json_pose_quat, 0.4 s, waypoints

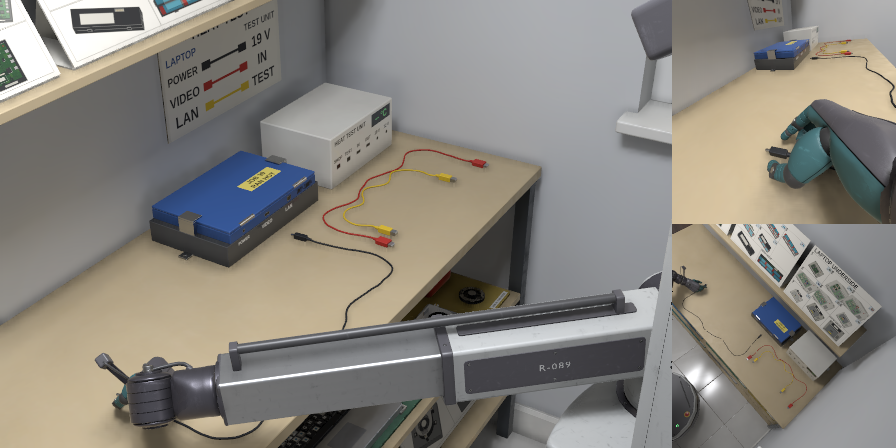R 688 574 26, 66 25 -71, 36 -93 1, 18, tips 15 21 122, 15 74 123, 7 36 87, -9 32 78, -19 32 71. Base. Camera -494 1104 1074, 66 -55 -51, -65 -76 -2
{"arm": {"position": [0.688, 0.574, 0.026], "rotation": [0.067, -0.908, -0.169, -0.377], "gripper": 0.018, "thumb": [0.015, 0.021, 0.122], "index": [0.015, 0.074, 0.123], "middle": [0.007, 0.036, 0.087], "ring": [-0.009, 0.032, 0.078], "little": [-0.019, 0.032, 0.071]}, "base": [0.000, 0.000, 0.000]}

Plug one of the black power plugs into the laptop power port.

{"arm": {"position": [0.687, 0.573, 0.009], "index": [0.014, 0.074, 0.123], "little": [-0.018, 0.032, 0.071]}}
